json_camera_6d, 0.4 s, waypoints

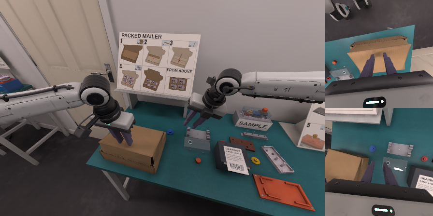R 129 74 534, -23 58 78, 94 33 4, 32. L -151 134 471, 4 68 73, -96 -17 21, 32. Base. Head 0 39. Camera 563, 0 -77 -64
{"right": {"position": [0.129, 0.074, 0.534], "rotation": [0.240, -0.746, 0.621, 0.942, 0.334, 0.037], "gripper": 0.032}, "left": {"position": [-0.151, 0.134, 0.471], "rotation": [-0.263, 0.712, -0.652, -0.964, -0.168, 0.206], "gripper": 0.032}, "base": [0.000, 0.000, 0.000], "head": [0.008, 0.689]}

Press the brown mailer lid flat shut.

{"right": {"position": [0.136, 0.075, 0.532], "rotation": [0.238, -0.742, 0.626, 0.944, 0.329, 0.031], "gripper": 0.032}, "left": {"position": [-0.152, 0.178, 0.507], "rotation": [-0.263, 0.716, -0.647, -0.964, -0.168, 0.207], "gripper": 0.032}, "base": [0.000, 0.000, 0.000], "head": [0.008, 0.689]}
